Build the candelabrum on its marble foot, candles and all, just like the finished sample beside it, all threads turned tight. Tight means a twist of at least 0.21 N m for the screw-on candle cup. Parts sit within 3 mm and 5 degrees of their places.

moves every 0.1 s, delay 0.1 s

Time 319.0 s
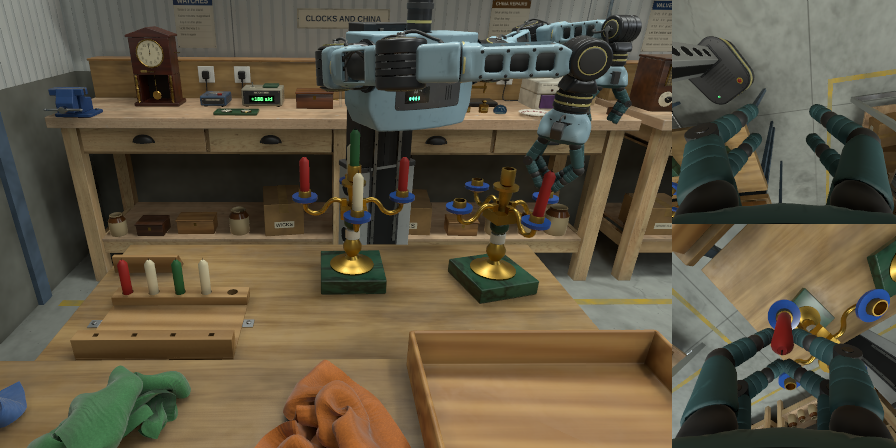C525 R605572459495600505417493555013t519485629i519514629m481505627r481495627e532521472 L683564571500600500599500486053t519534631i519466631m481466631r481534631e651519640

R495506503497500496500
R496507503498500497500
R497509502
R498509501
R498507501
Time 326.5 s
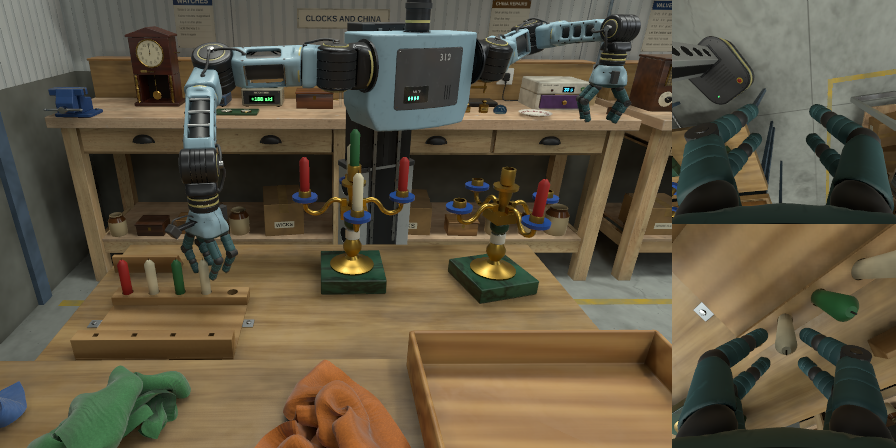C525 R439622464500600500417500556027t518478631i519522631m481522631r481478631e435531531 L682564571500600500599500486053t519534631i519466631m481466631r481534631e651519639

Rt500504500i500496500m500496500r500505500
Ri500498501
Rt500496502i500505502m500502503r500498503
Rm500499502
Rt500512496i500483493m500484494r500516493
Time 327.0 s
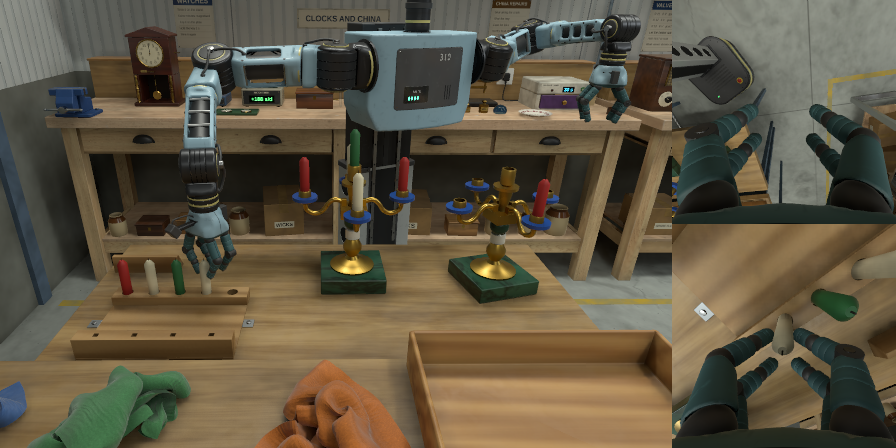C525 R439622464500600500417500556021t518481631i519518631m481516630r481485631e435531531 L682564571500600500599500486053t519534631i519466631m481466631r481534631e651519639

Rt500524489i500466482m500469482r500531482
Rt500499500i500502501m500501501r500498501
Rt500508497i500486495m500492497r500507497
Rt500519492i500472485m500478487r500521488
Rt500526486i500463475m500468477r500531477
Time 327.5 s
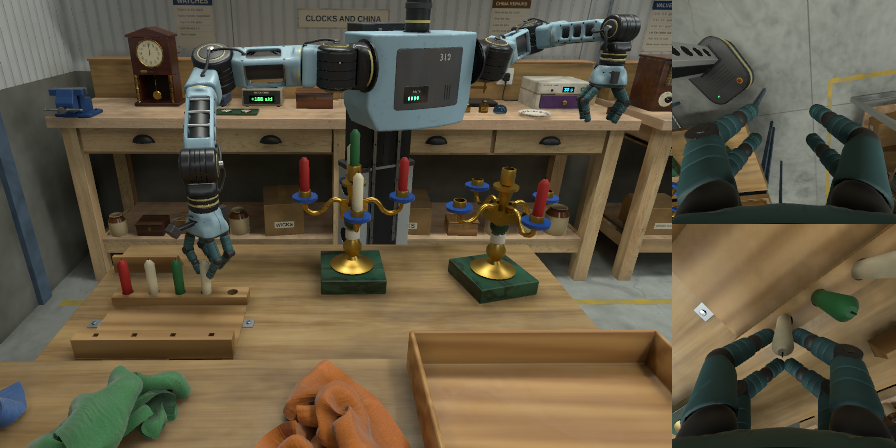C525 R439622464500600500417500556015t518484630i519515630m481506628r481494628e435531531 L682564571500600500599500486053t519534631i519466631m481466631r481534631e651519639

Rt500524487i500465477m500472479r500528480
Rt500522489i500467480m500474482r500526483
Rt500520491i500469482m500476484r500524485
Rt500519491i500470483m500477485r500523485
Rt500519492i500471484m500478486r500522486
Rt500518492i500472485m500478487r500521487
Rm500479487
R501500500t500517493i500473486m500480488r500520488
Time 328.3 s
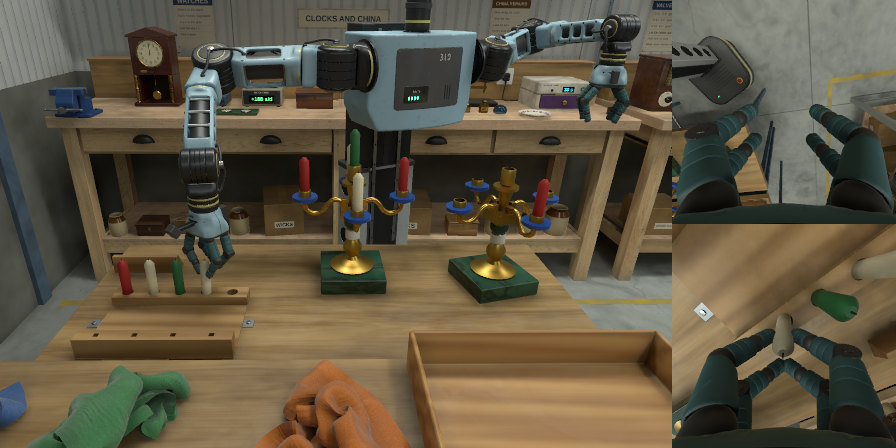C525 R439622464500600500417500556013t518485630i519514630m481505628r481495628e435531531 L682564571500600500599500486053t519534631i519466631m481466631r481534631e651519639

R502500499i500474486r500519489
Rt500516493i500475487m500481489
hold
Rt500516494r500518490
Ri500476488m500482490
Rt500515494r500517490
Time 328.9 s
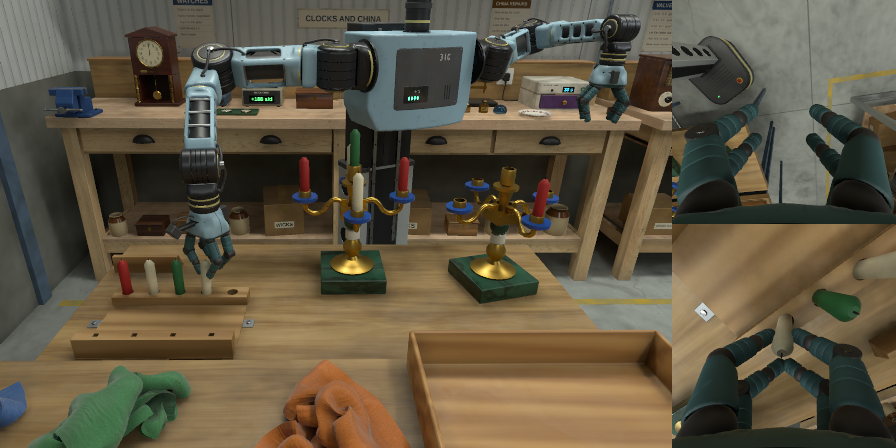C525 R439622464500600500417500556013t518485630i519514630m481505628r481495628e435531530 L682564571500600500599500486053t519534631i519466631m481466631r481534631e651519639

R500497500
R500491501t500514494i500478489m500484491r500515491e500502506
R500484501t500513495i500479490m500485492r500514492
R501479501i500480491r500514493
R502472499m500486493r500513493
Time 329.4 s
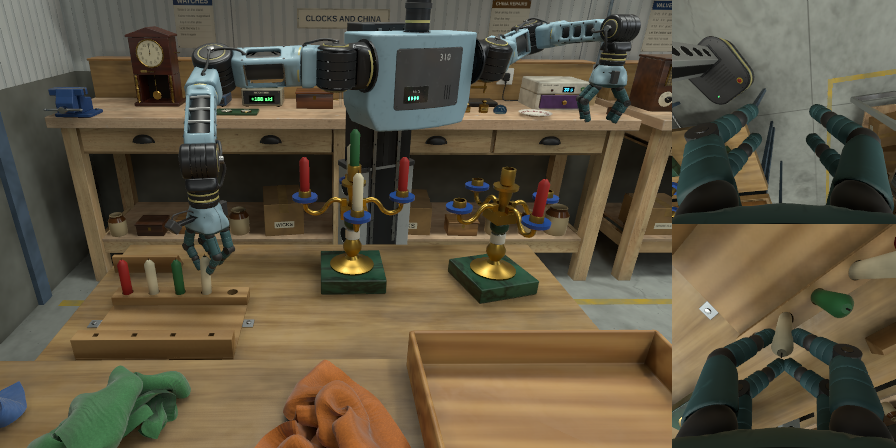C525 R439619464500600500417500556014t518485630i519514630m481506628r481495628e435531532 L682564571500600500599500486053t519534631i519466631m481466631r481534631e651519639

R505463497500499500500t500512495
R512458492500497500500i500481491m500487493e500497503
R522458485501495501500r500512493e499500493
R536464477501491501500t500511496r500512494
R550472470502488502500
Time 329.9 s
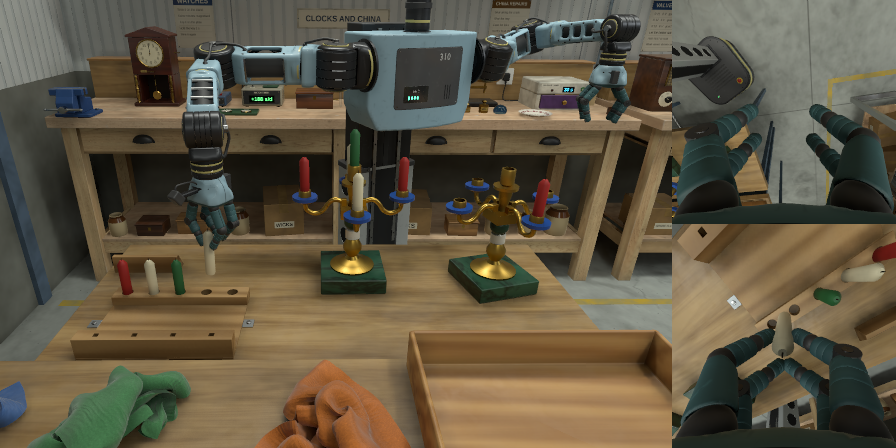C525 R446601459499600500414499551014t518485630i519515630m481506628r481495628e435530532 L682564571500600500599500486053t519534631i519466631m481466631r481534631e651519639

R561482466502486502500
R567489465501485502500
R570494467501484502500
R572496471501484502500i500482492m500488494
R573497474500484502500r500511494
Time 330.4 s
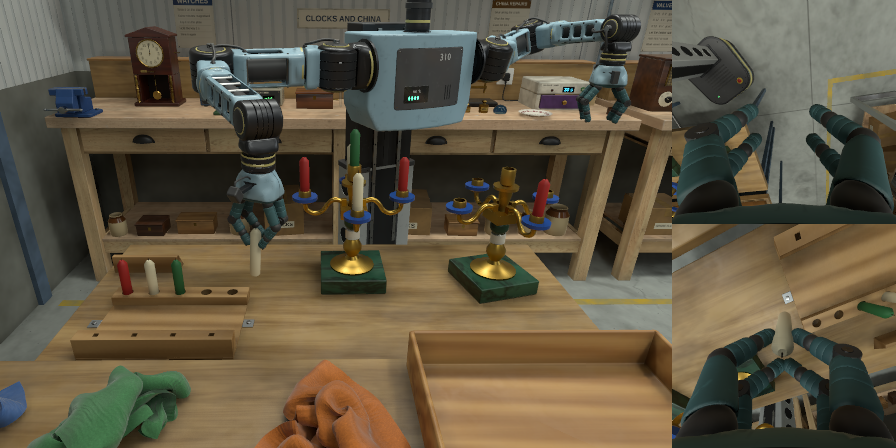C525 R475596445495600502405494530014t518484630i519515630m481506628r481495628e439530508 L682564570500600500599500486053t519534631i519466631m481466631r481534631e651519639

R573496477500483502500
R574494481500483502500
R574491485500483502500
R575487490500484502500e541499452
R574482495500484502500e545495456
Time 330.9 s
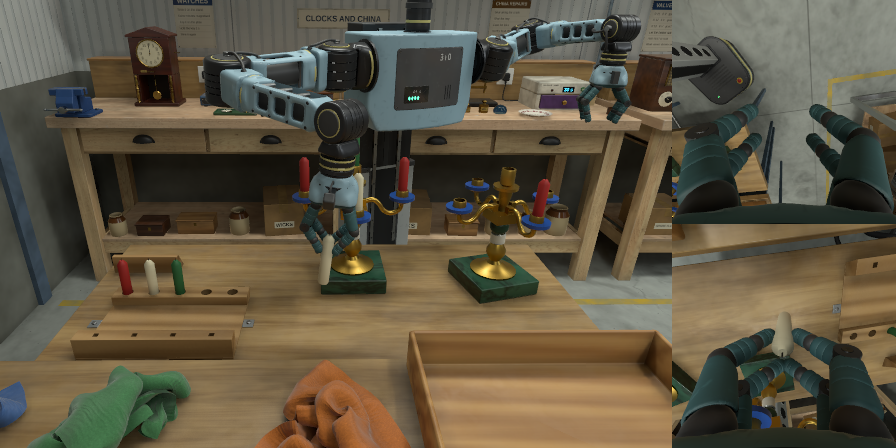C525 R505594437491600501401490507014t518484630i519515630m481506628r481495628e451531489 L682564570500600500599500486053t519534631i519466631m481466631r481534631e651519639

R573477500499484502500
R572474504499484501500
R571471509499485501500
R569469513500485501500
R567468517500486501500
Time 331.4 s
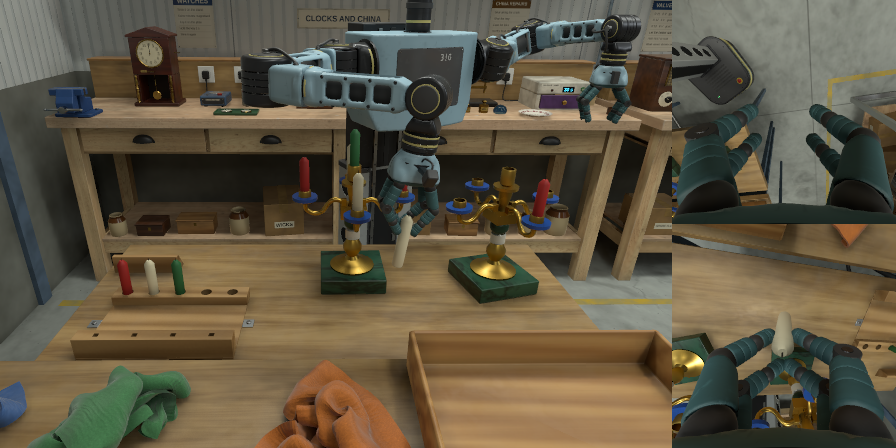C525 R537583438487599498402487484014t518484630i519515630m481506628r481495628e472529472 L683564570500600500599500486053t519534631i519466631m481466631r481534631e651519640

R566467520500486501500
R564467524499487500500e554482489
R563467528499487500500e556482493
R562468531499488500500e557479498
R561470535500488501500e558474504
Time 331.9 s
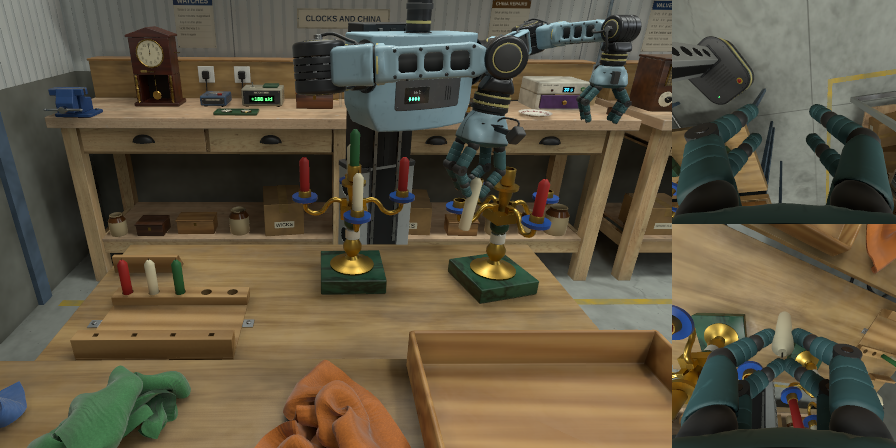C525 R566569447486599495408485464014t518484630i519515630m481506628r481495628e496522465 L683564571500600500599500486053t519534631i519466631m481466631r481534631e651519640

R560474539500489501500e557476509
R558477543499489500500e556474514
R556482547499490500500e555479518
R554487551499491500500e554483522
R550495555500492500500
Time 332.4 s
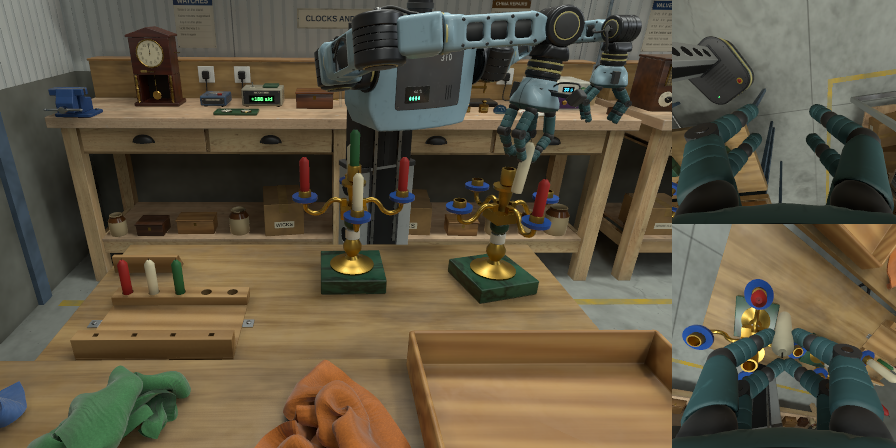C525 R595558468485598491416483448014t518484630i519515630m481506628r481495628e527510472 L683564571500600500599500486053t519534631i519466631m481466631r481534631e651519640

R547503558500494500500
R542511559500495500500
R535518557
R526521549500498499500
R517520538
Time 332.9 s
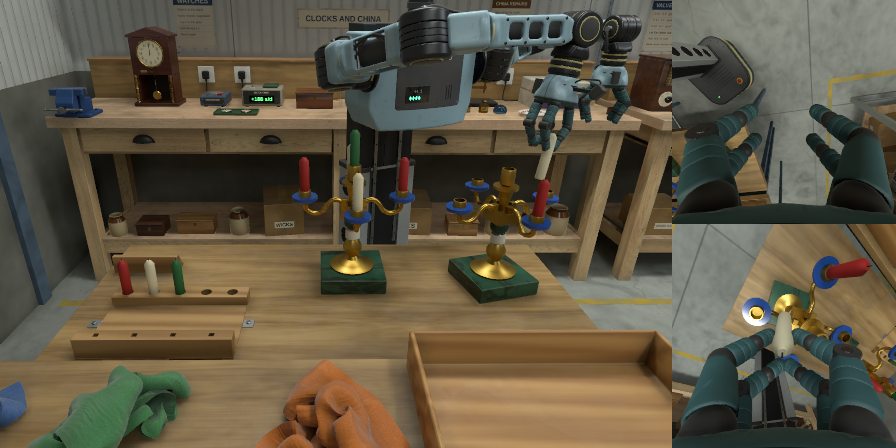C525 R613563493485598490420481442014t518484630i519515630m481506628r481495628e546511483 L683564571500600500599500486053t519534631i519466631m481466631r481534631e651519640

R509514524500499499500
hold
R500502504
hold
hold
hold
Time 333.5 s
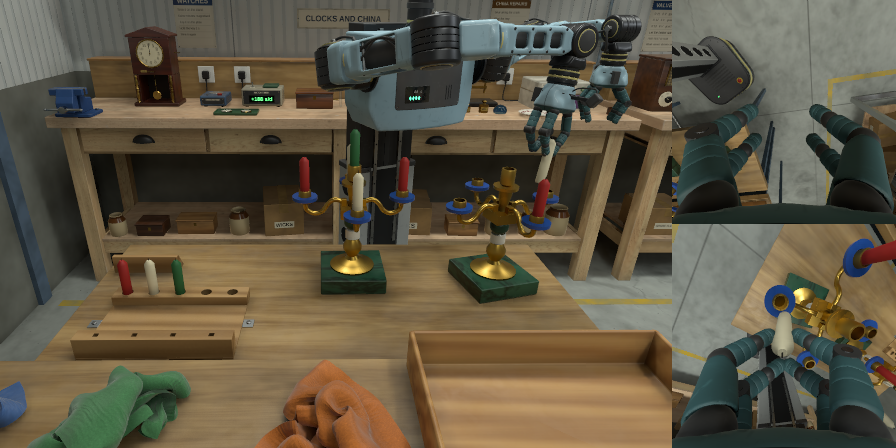C525 R616567499485598489421482442014t518484630i519515630m481506628r481495628e550513485 L683564571500600500599500486053t519534631i519466631m481466631r481534631e651519640

hold
hold
R497499500
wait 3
R502501496501500500500
R506503492502500501500
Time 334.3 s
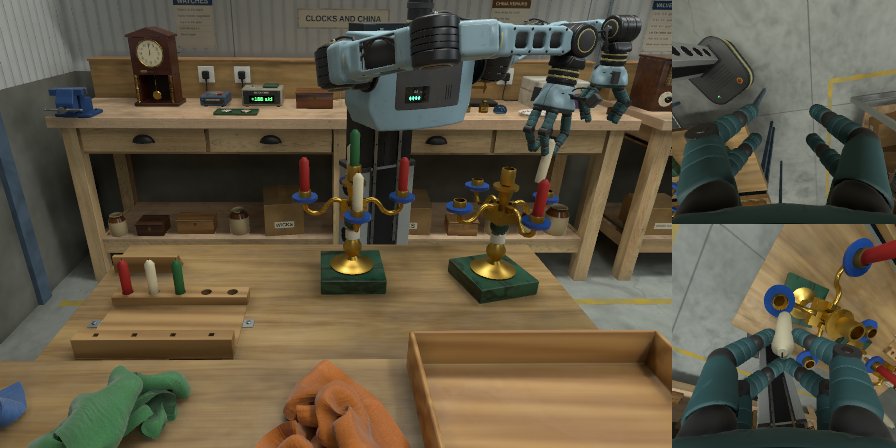C525 R616567499485598489421482442014t518484630i519515630m481506628r481495628e549513485 L683564571500600500599500486053t519534631i519466631m481466631r481534631e651519640

R509504488502501501500
R509505488502501501500
R506505492
R502505497
R500504500
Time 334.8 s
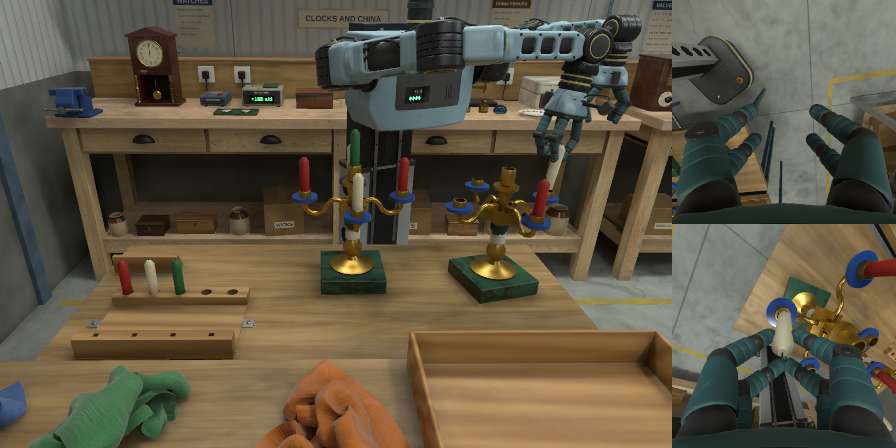C525 R620569494484598493421482442014t518484630i519515630m481506628r481495628e552515487 L683564571500600500599500486053t519534631i519466631m481466631r481534631e651519640

hold
R499502501
R499501501500500499500
R498501500502500497500
R496501499503500495500
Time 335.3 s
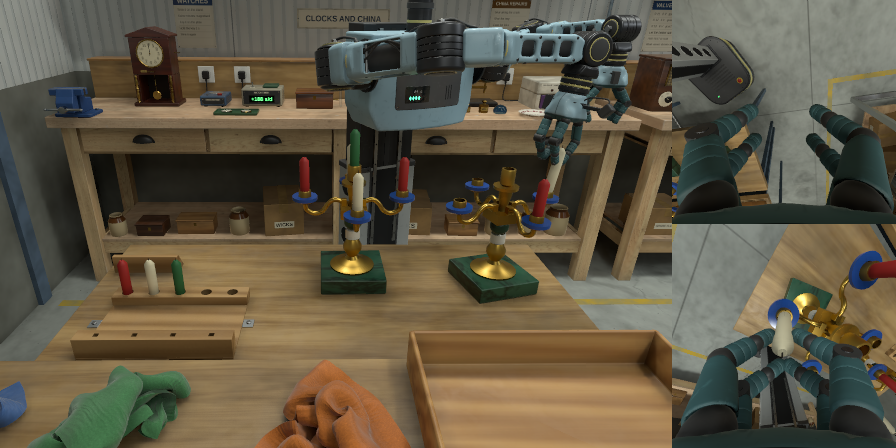C525 R620570495484598493420483442014t518484630i519515630m481506628r481495628e553516487 L683564571500600500599500486053t519534631i519466631m481466631r481534631e651519640

R493502497505500494500
R492503496505500493500
R494502497504500494500
hold
R498500501501500499500
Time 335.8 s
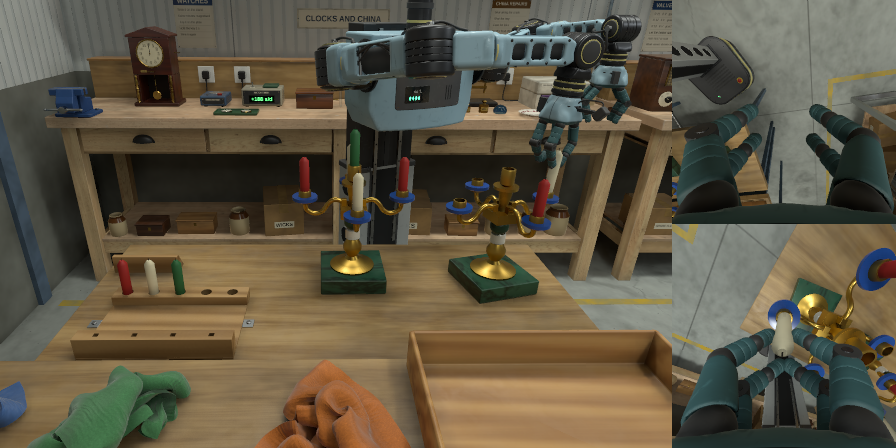C525 R618571493493600499419494441014t518484630i519515630m481506628r481495628e546517481 L683564570500600500599500486053t519534631i519466631m481466631r481534631e651519640

hold
hold
R497500499502500498500
R495502498503500496500
R495505498t500510496m500489494
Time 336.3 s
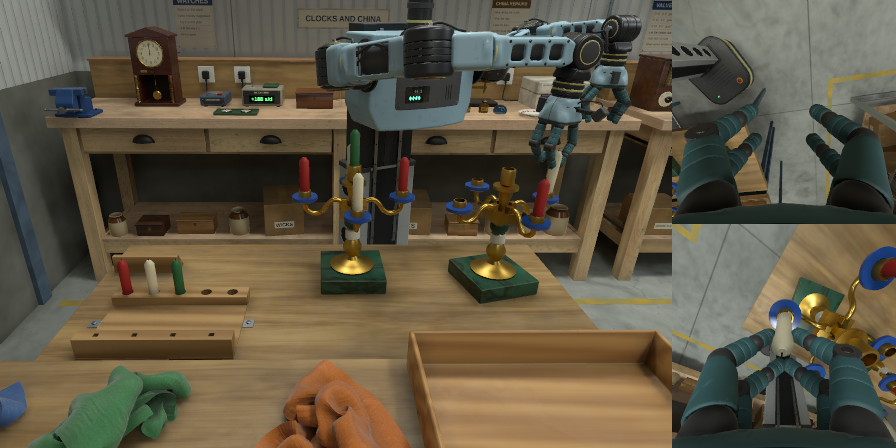C525 R618572493494600500419496441014t518484630i519515630m481506628r481495628e546518481 L683564571500600500599500486053t519534631i519466631m481466631r481534631e651519640

R496507498502500497500
R497509499
R498510500
Rt500511496i500481491m500487493r500512494
R498503501
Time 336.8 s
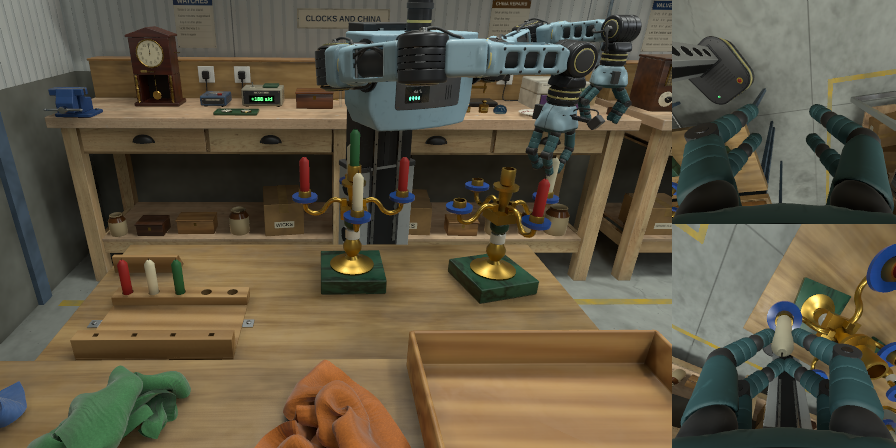C525 R617575493497600503419500441014t518484630i519514630m481506628r481495628e543520478 L683564571500600500599500486053t519534631i519466631m481466631r481534631e651519640

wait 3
Rt500509497i500485493m500490495r500509495
Rt500503499i500495498m500497498r500503498
Rt500499500i500501500m500501500r500499500
Rt500497500i500503500m500503500r500497500
Rt500495500i500505500m500505500r500495500
Rt500492500i500508500m500512501r500487501
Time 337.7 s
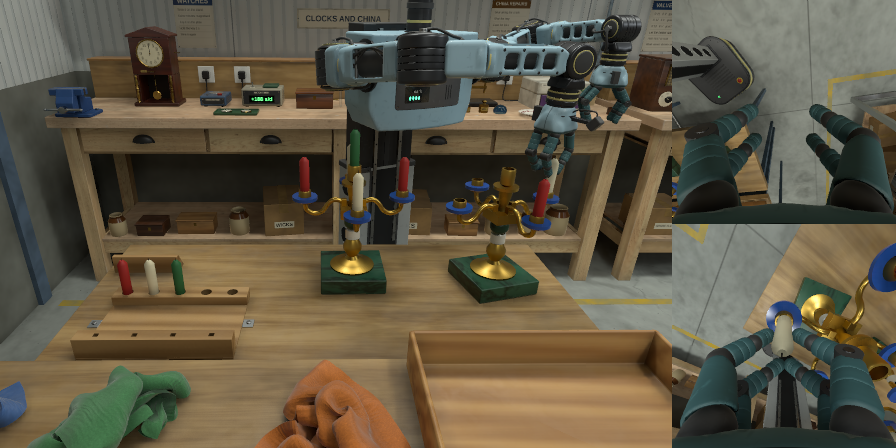C525 R617576493498600503419500441018t518482631i519516630m481508629r481493628e543520478 L683564571500600500599500486053t519534631i519466631m481466631r481534631e651519640

Rt500495500i500506501m500513502r500487502
Rt500498500i500503501r500489502
Rm500506502
Rm500503501r500496501
Rm500502500
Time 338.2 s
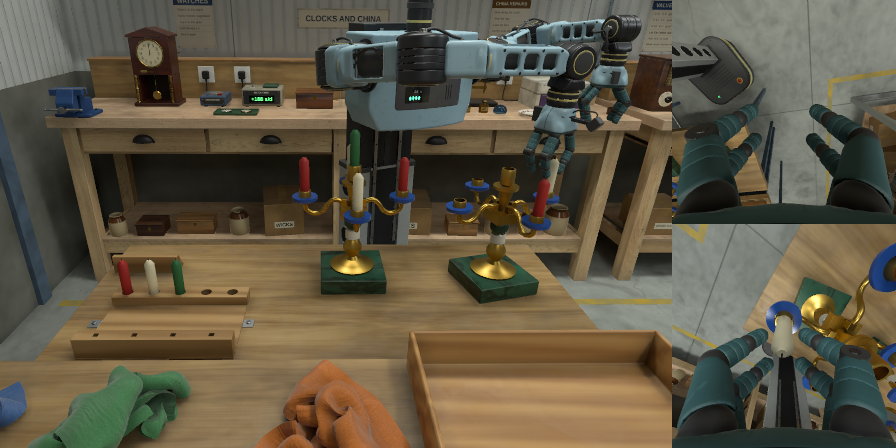C525 R617576493497600503419500441030t518476631i519523631m481522631r481478631e543520478 L683564571500600500599500486053t519534631i519466631m481466631r481534631e651519640

hold
Rm500501500
hold
R498498501
R495493506
R490485511
R481474518
R472466522
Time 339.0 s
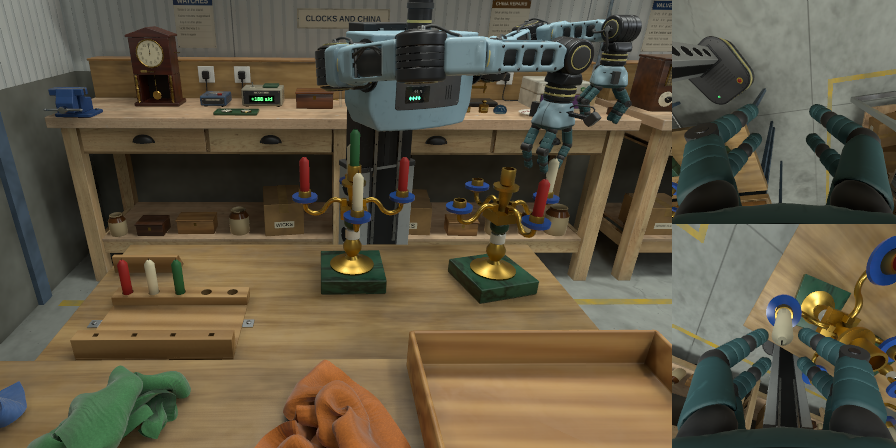C525 R615573495498600503419500441030t518476631i519523631m481523631r481477631e542519478 L683564571500600500599500486053t519534631i519466631m481466631r481534631e651519640

R461463517
R452465507
R444473490
R439482475500500501500
R436492463500500501500
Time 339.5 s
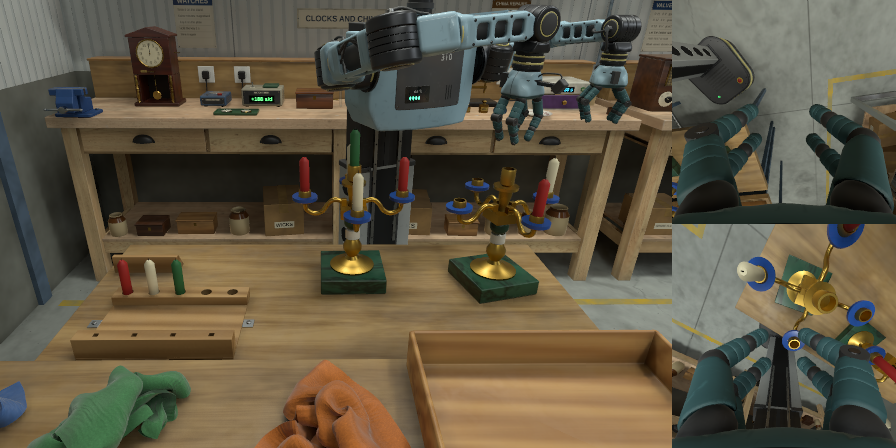C525 R597559498499600502419500441030t518476631i519523631m481523631r481477631e529512472 L683564571500600500599500486053t519534631i519466631m481466631r481534631e651519640

R436499456i500501500m500501500r500499500
R437506452e431508493
R438510450500500501500e432510499
R438513450i500501500e435514504
R439515451e438518508
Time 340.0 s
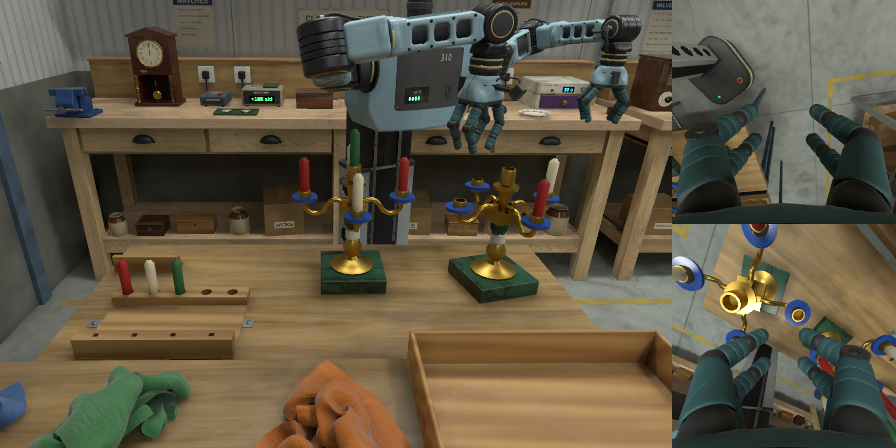C525 R570560478499600502419500441031t518476631i519523631m481524631r481476631e499515466 L683564571500600500599500486053t519534631i519466631m481466631r481534631e651519640

R438518451e442517513
R438519452
R437521454499500500500
R436521456
R434522459
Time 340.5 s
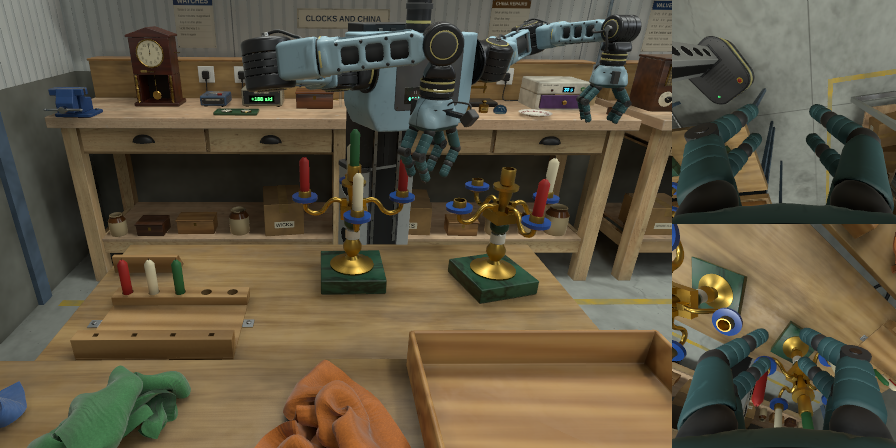C525 R542568455500600502419501441031t518477631i519524631m481524631r481476631e469524474 L683564571500600500599500486053t519534631i519466631m481466631r481534631e651519640

R433522461
R431523466
R429523470
R426523476
R424522481
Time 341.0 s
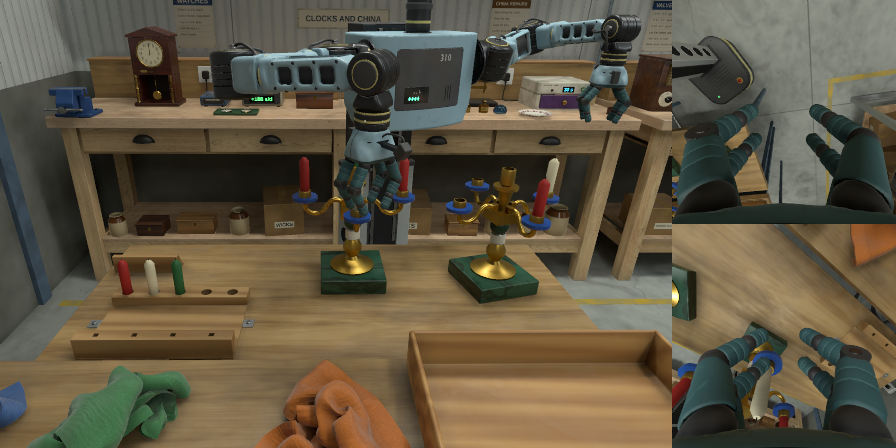C525 R515577441500600502419501441031t518477631i519524631m481524631r481476631e456528484 L683564570500600500599500486053t519534631i519466631m481466631r481534631e651519640

R423522487
R423521493
R422520499499500500500
R422519503
R423518508e482503538 Le500499500
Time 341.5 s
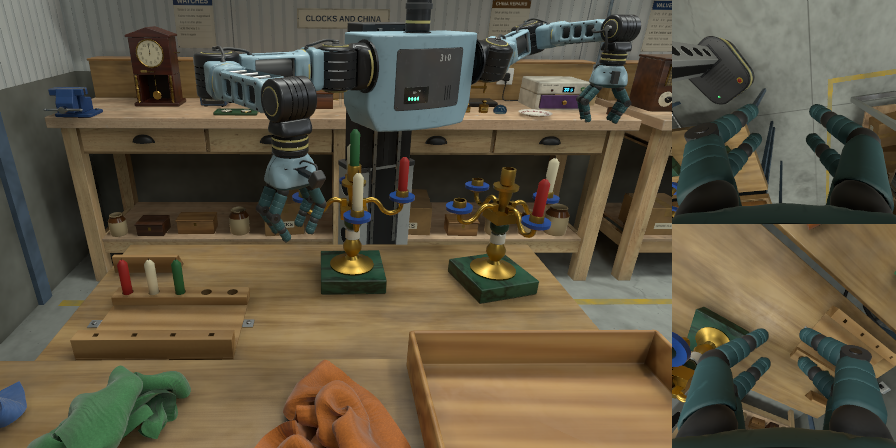C525 R482587436500600502419501441031t518477631i519524631m481524631r481476631e444530499 L682564570500600500599500486053t519534631i519466631m481466631r481534631e651519639

R423517512499500501500e486504536
R424517516
R425517519
R426516522
R427516524
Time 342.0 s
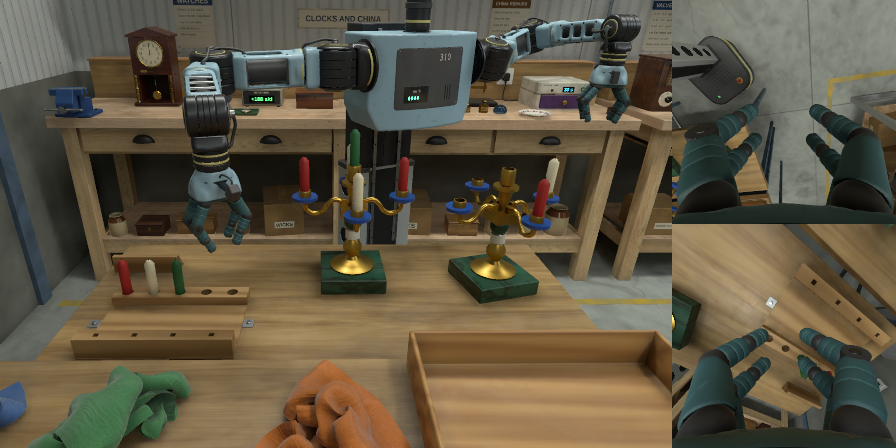C525 R445595442500600501419501441031t518477631i519524631m481524631r481476631e436531517 L682564571500600500599500486053t519534631i519466631m481466631r481534631e651518639

R428516526e496502523
R428516528e497503519
R429517530e498505516
R430518531500500500500e499504510
R434519530e500506504
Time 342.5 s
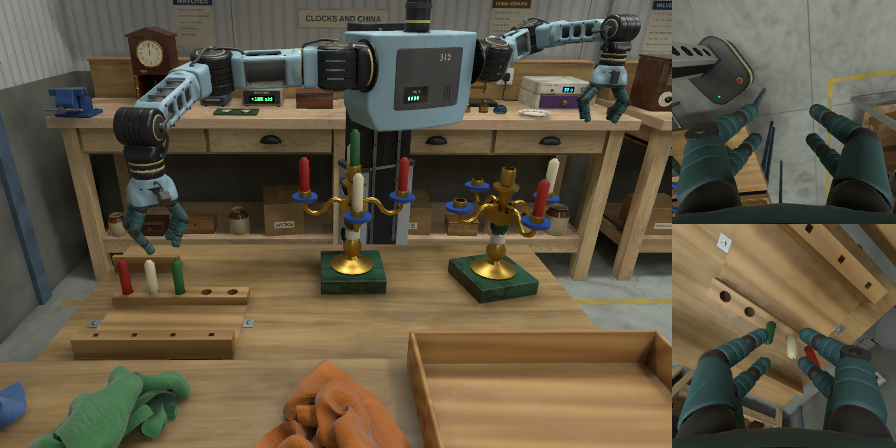C525 R416602453500600501419501441031t518477631i519524631m481524631r481476631e435532525 L682564571500600500599500486053t519534631i519466631m481466631r481534631e651519639

R440519528
R453518522499500501500
R467515515
R482509507
hold
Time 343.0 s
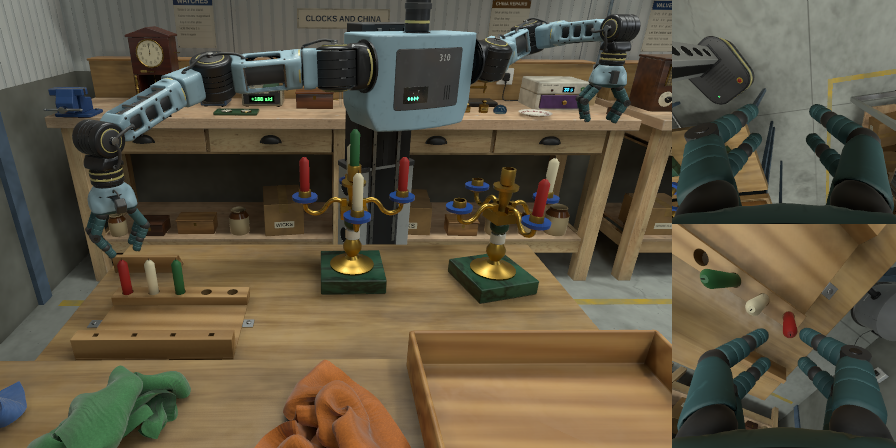C525 R394610463501600500419501441031t518477631i519524631m481524631r481476631e435534524 L682564571500600500599500486053t519534631i519466631m481466631r481534631e651519639

hold
hold
hold
hold
R502500500
R503500500
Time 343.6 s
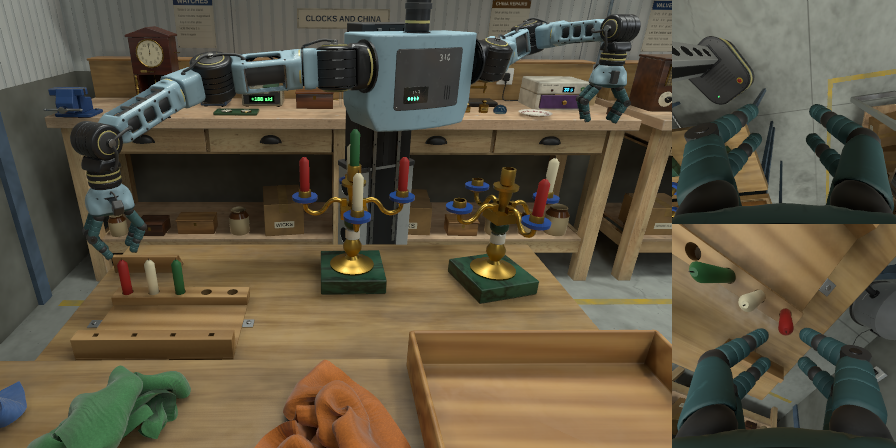C525 R393611463500600500419500441031t518476631i519524631m481524631r481476631e435534523 L682564571500600500599500486053t519534631i519466631m481466631r481534631e651519639

hold
hold
hold
R498507501
R497515502
R497524502
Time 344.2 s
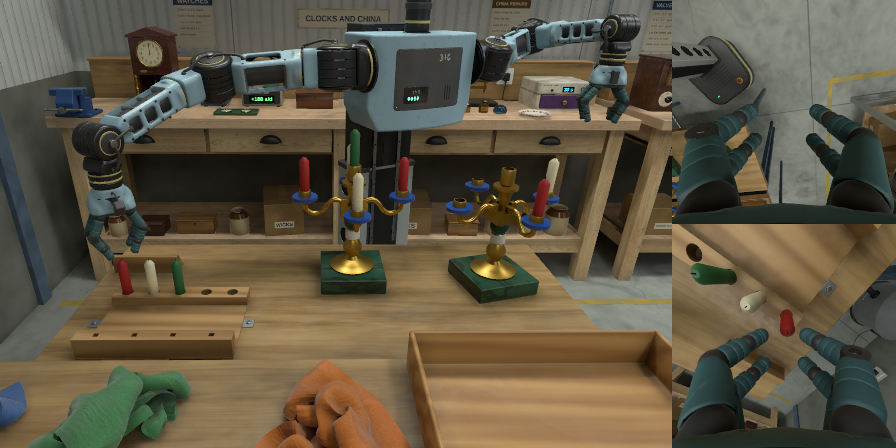C525 R394611463500600500419500441031t518477631i519524631m481524631r481476631e435535523 L682564571500600500599500486053t519534631i519466631m481466631r481534631e651519639

R499527502
R499524501
R500518501
R500510500
hold
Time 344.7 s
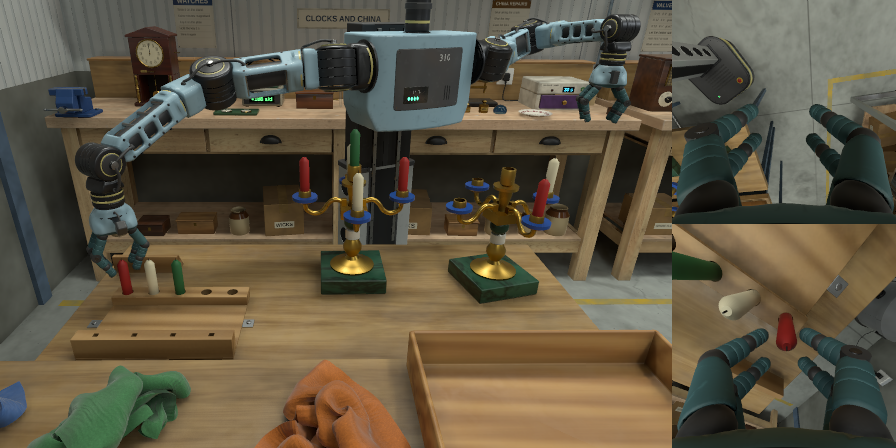C525 R393622464500600500419500441031t518477631i519524631m481524631r481476631e436537519 L682564571500600500599500486053t519534631i519466631m481466631r481534631e651519639

hold
Rt500505500i500495500m500495500r500506500
Rt500509500r500510500
Rt500506501i500495500m500495500r500505500
Rt500504500i500495500m500495500r500505500
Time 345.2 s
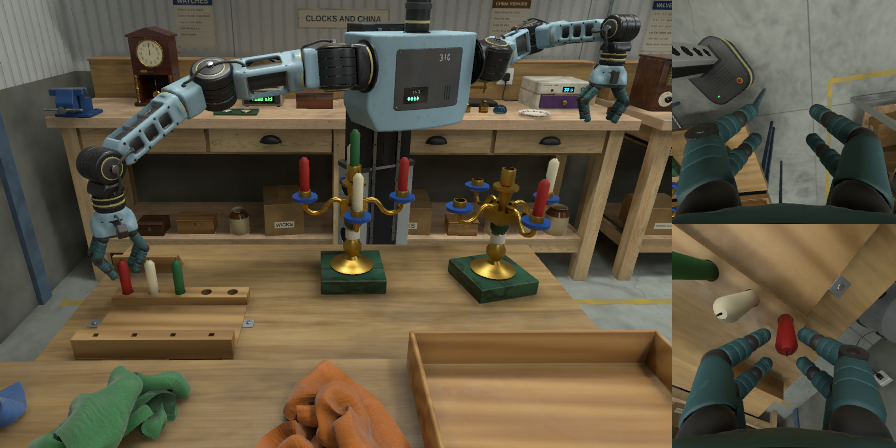C525 R393623464500600500419500441022t518482631i519520631m481520631r481482631e437538519 L682564571500600500599500486053t519534631i519466631m481466631r481534631e651519639

Rt500503500i500495500m500495500r500503500
Rt500501500i500499500m500499500r500501500
Rt500512495i500483493m500484493r500517493
Rt500521489i500468482m500470483r500530482
Rt500523488i500465479m500469481r500531480
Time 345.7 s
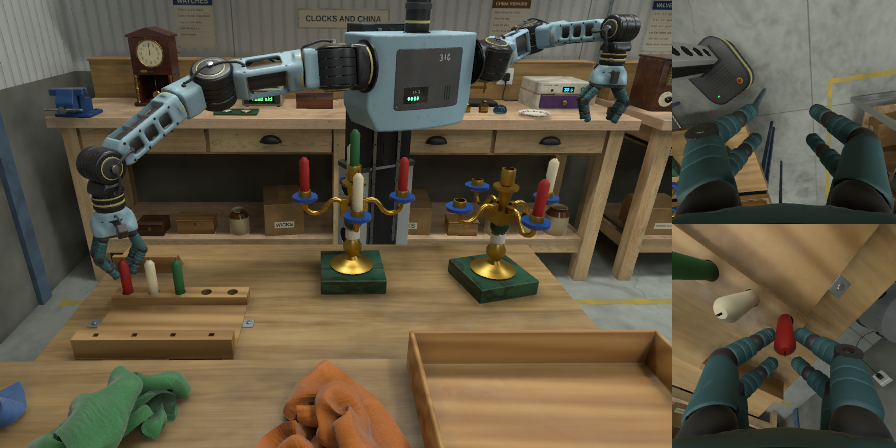C525 R393623464500600500419500441016t518485631i519517631m481514630r481487630e437538519 L682564571500600500599500486053t519534631i519466631m481466631r481534631e651519639

Rt500521490i500468482m500479487r500521487
Rt500519491i500470483m500481489r500518489
Rt500518492i500471484m500482490r500517490
Ri500471485m500483491r500516491
Rt500517493i500472486m500484491
R501498500t500516493i500473487m500485492r500515492
R501493500i500474487m500486492r500514492
R500486500t500515494i500475488m500487493r500513493
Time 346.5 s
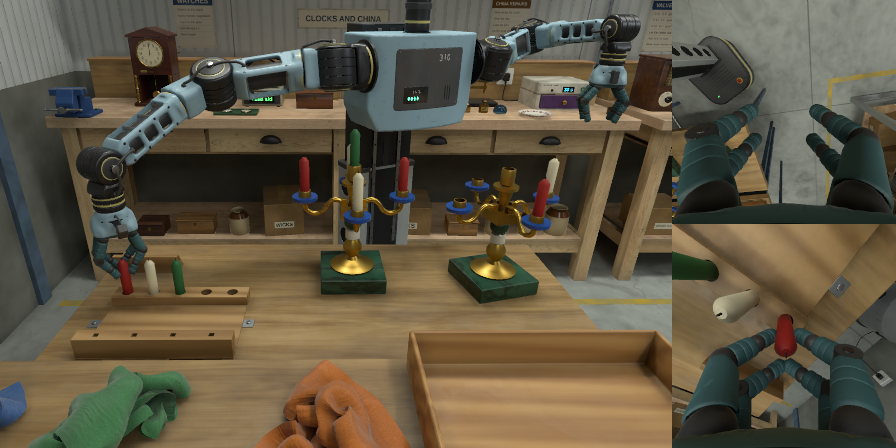C525 R393623464500600500419500441013t518487630i519516631m481506627r481495627e437538519 L682564571500600500599500486053t519534631i519466631m481466631r481534631e651519639

R500480501i500476489m500488494
R501476501t500514494i500477489r500512494e497496509
R502467500e497493512
R505455498t500514495i500478490m500489495r500511495e497490515
R512443495500499500500t500513495e497486517
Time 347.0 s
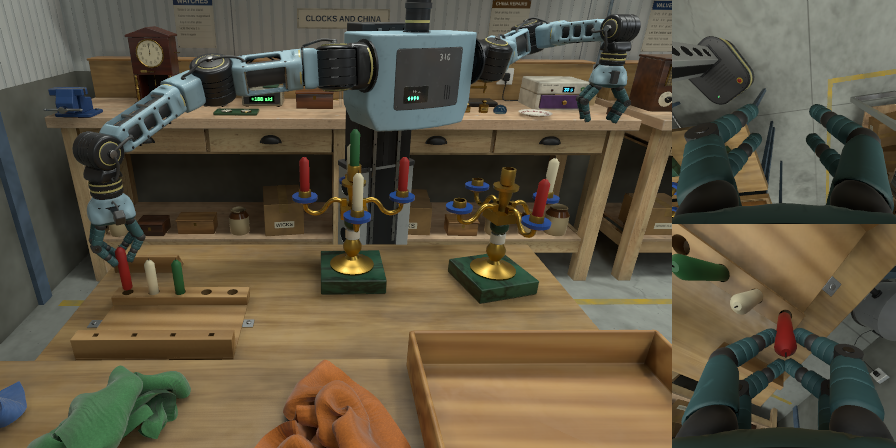C525 R393612463500600500419500441014t518486630i519516631m481506627r481495627e435534524 L682564571500600500599500486053t519534631i519466631m481466631r481534631e651518639

R521435491i500479491m500490495r500510495e497485514
R533435485500499501500t500512495i500480491m500491495r500509495e498487511
R543440480500499501500t500511496i500482492m500492496r500507496 Le501501499
R553449476499498501500i500483493m500493497r500506497
R560458475499498501500t500510496m500494497
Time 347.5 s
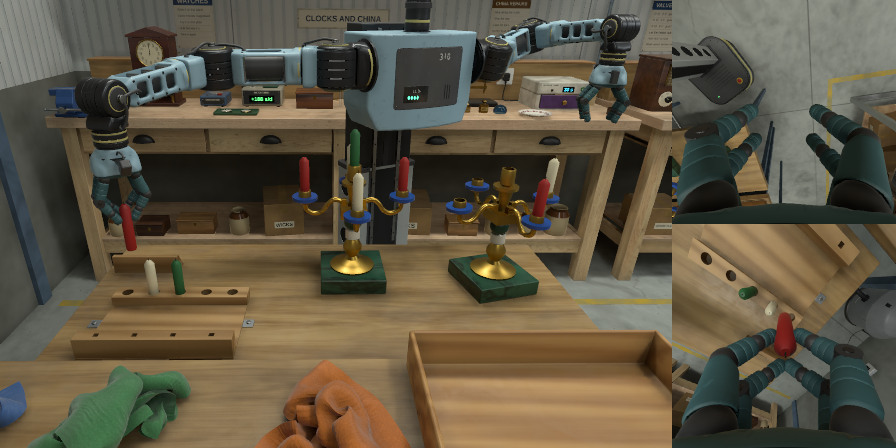C525 R403588459499600499420499440014t518486630i519516631m481507628r481495627e435530529 L682564571500600500599500486053t519534631i519466631m481466631r481534631e651518639

R567466474499498501500r500506497
R570473475499498500500i500484493
R573479476499498500500i500484494
R575483478499498500500
R577486480499497501500
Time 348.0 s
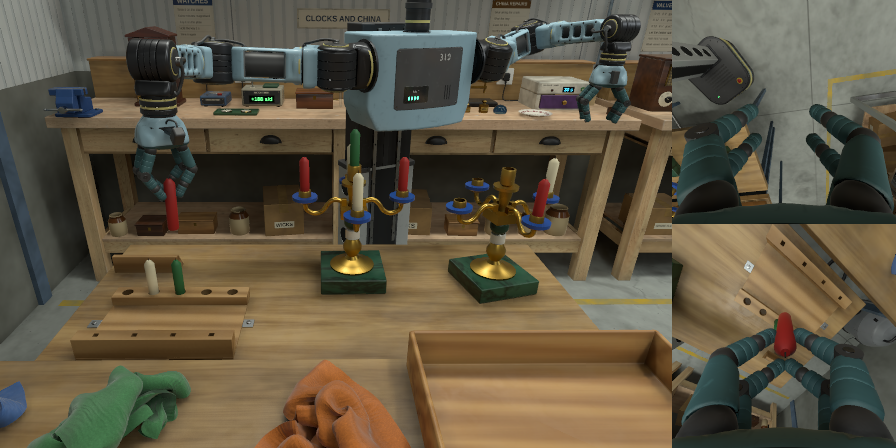C525 R434572447496600497422495438014t518486630i519517631m481507628r481495627e435527523 L682564571500600500599500486053t519534631i519466631m481466631r481534631e651519639

R578488482e506502469
R578490486499498500500e508504466
R579491489498498500500
R579491493498497500500
R579491498498497500500
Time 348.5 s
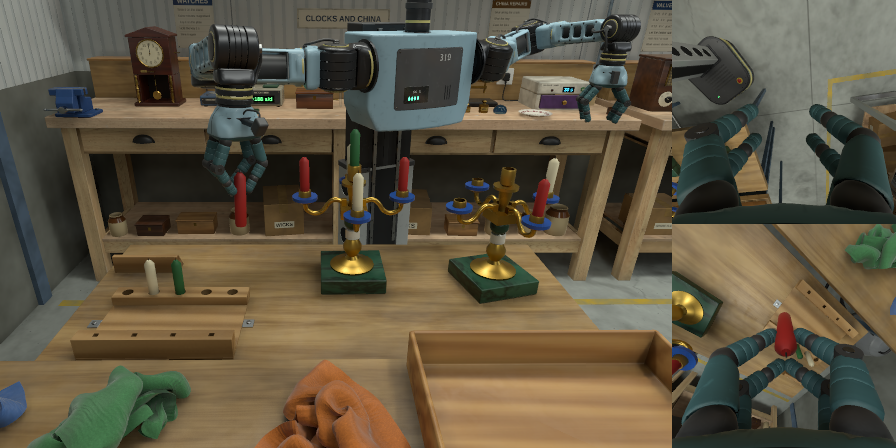C525 R464567440495600495424493436014t518486630i519517631m481507628r481495627e438527512 L682564570500600500599500486053t519534631i519466631m481466631r481534631e651519639

R579490504499497501500
R579488509499498501500
R577486516499498501500
R574483522498498500500
R571481530498498500500e531495464
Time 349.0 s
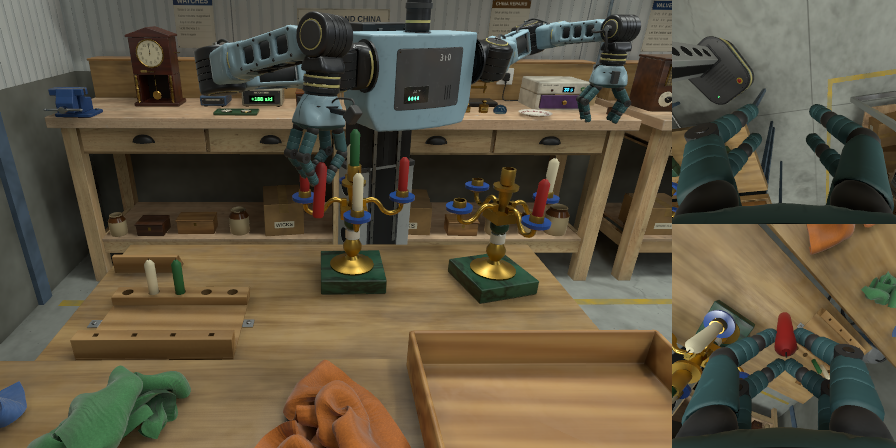C525 R499563442492599492426489433014t518486630i519517631m481507628r481495627e447528494 L682564570500600500599500486053t519534631i519466631m481466631r481534631e651519639

R568480535498498500500
R565479541499498501500
R562478545499498501500e542482467
R559478549e543471473
R556479553499498500500e544457481
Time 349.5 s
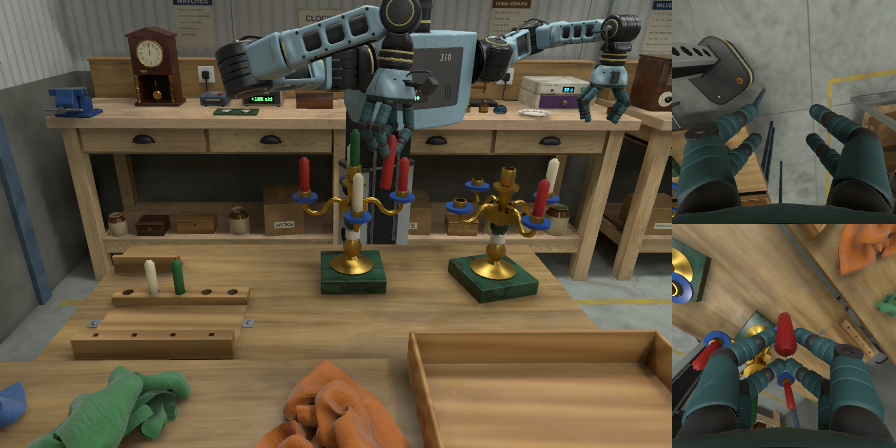C525 R531553459491599488429485431014t518486630i519517631m481507628r481495627e467522476 L683564570500600500599500486053t519534631i519466631m481466631r481534631e651519639

R553481556e546450488
R550483559499499501500e551450492
R548487561e556459494
R547491562500499501500e562466497
R547498563500499500500e566472501
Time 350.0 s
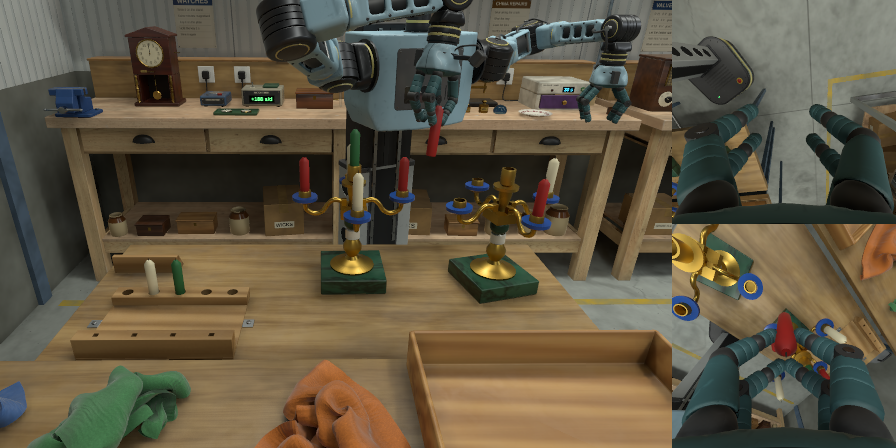C525 R552546481489598486430482430014t518486630i519517631m481507628r481495627e484505472 L683564571500600500599500486053t519534631i519466631m481466631r481534631e651519640

R545505564500499500500e569476506
R543517563500499500500e569483510
R540529559500499500500t500509497i500483493m500495497r500505497
R534542549500500500500
R528548537500500500500
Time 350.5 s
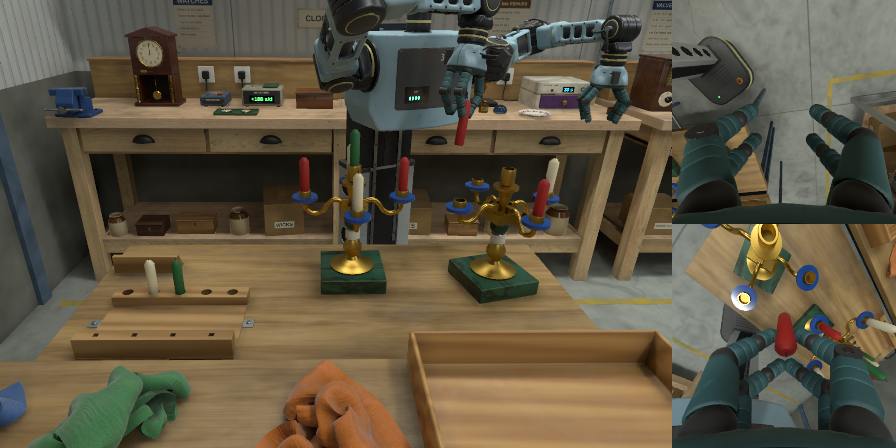C525 R573551510488598483432480430014t518486630i519517631m481507628r481495627e520496476 L683564571500600500599500486053t519534631i519466631m481466631r481534631e651519639

R519545524
R511535514t500510496i500482492m500493497r500507497
R505521507
hold
hold
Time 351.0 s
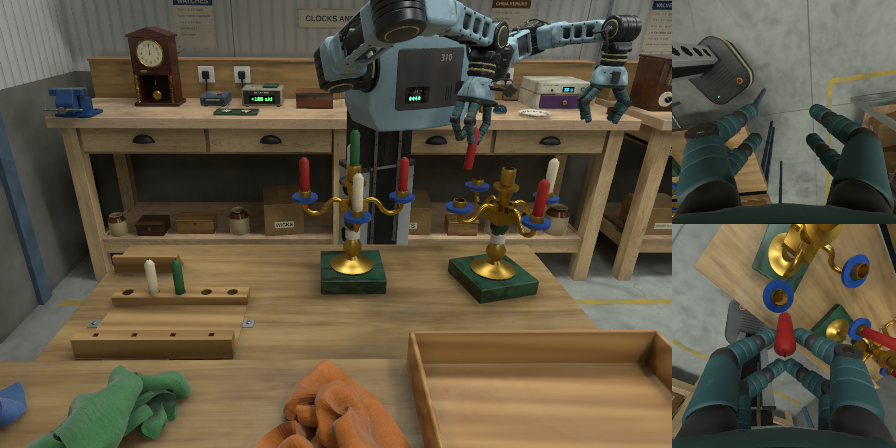C525 R581567518487598483432479430014t518486631i519516631m481507627r481495627e531500478 L683564570500600500599500486053t519534631i519466631m481466631r481534631e651519639

hold
hold
hold
R497500500
hold
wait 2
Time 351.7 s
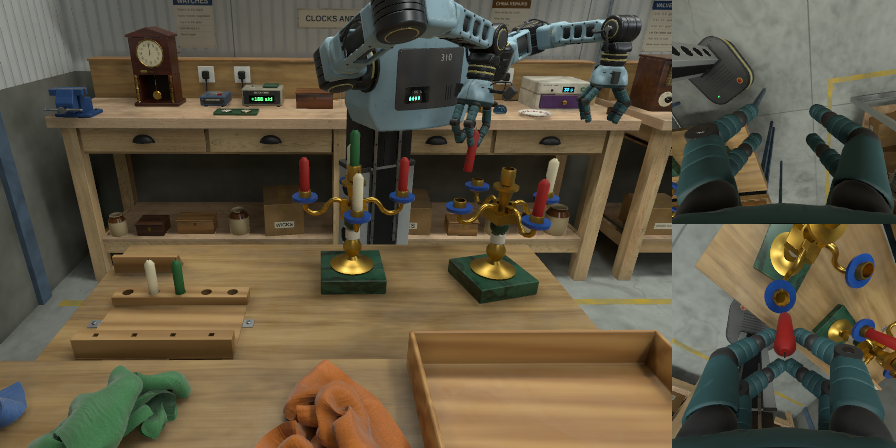C525 R580567518488598484432480430014t518486631i519516631m481507627r481495627e530500478 L683564571500600500599500486053t519534631i519466631m481466631r481534631e651519639

hold
R503501496
R508502491501500499500
R511503487
R511504487501500499500
R508504491
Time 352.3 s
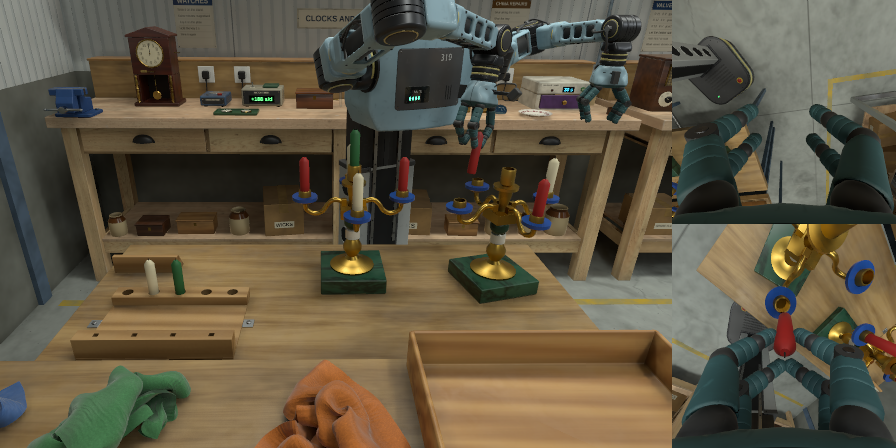C525 R583568516488598485432481430014t518486631i519516631m481507627r481495627e530501477 L683564571500600500599500486053t519534631i519466631m481466631r481534631e651519639

R504504496
R500504500
R499503501500500499500
R499502501
R499502501501500498500
